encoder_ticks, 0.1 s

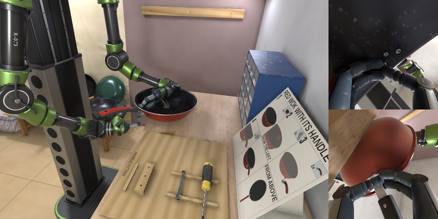R joints -66 -25 75 54 52 -86, 295 38 941, 50 77 40, -81 24 54, 0, tips 0 -7 130, 12 2 129, -12 8 132. L joints 6 -5 78 -84 111 -69, 297 44 952, -56 -75 -37, 32 -60 73, 0, tips 0 6 128, 12 -9 131, -12 -3 128. Torso joints 753. Base. Camera 699 -741 1439, -29 82 -49, 94 34 2
1301,1765,2899,2663,2642,1066,0,0,-7,130,12,2,129,-12,8,132,2114,1990,2936,1087,3312,1268,0,0,6,128,12,-9,131,-12,-3,128,753,0,0,2048

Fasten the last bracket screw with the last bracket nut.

1300,1765,2900,2664,2641,1064,0,0,-1,126,12,1,128,-12,-1,126,2112,1990,2933,1086,3310,1266,0,0,8,128,12,-11,131,-12,-4,128,753,0,0,2048
